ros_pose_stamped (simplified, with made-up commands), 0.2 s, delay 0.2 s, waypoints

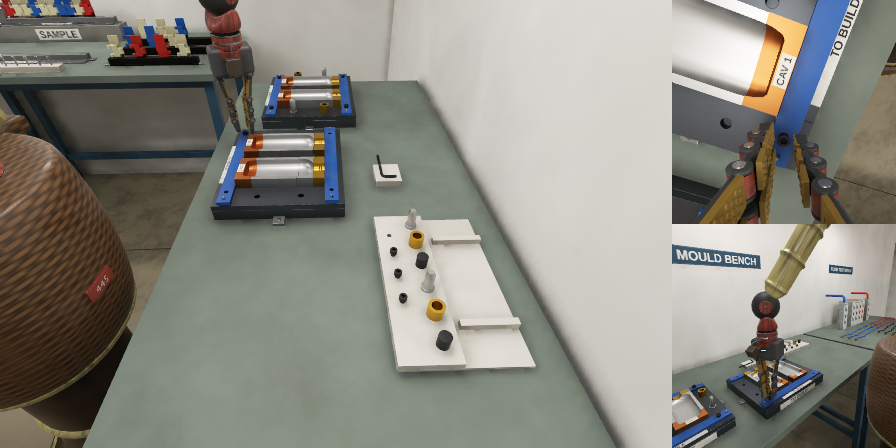R 321 474 80, 0 1 -100, -88 -47 0, 17. Camera 629 -334 481, -7 74 -67, 100 9 -1
pose: {position: {x: 0.3207, y: 0.4737, z: 0.0802}, orientation: {x: -0.858, y: 0.514, z: 0.004, w: 0.003}}
gripper: {position: 0.0175}

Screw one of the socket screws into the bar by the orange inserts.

pose: {position: {x: 0.3223, y: 0.4729, z: 0.0803}, orientation: {x: -0.998, y: 0.059, z: 0.004, w: 0.010}}
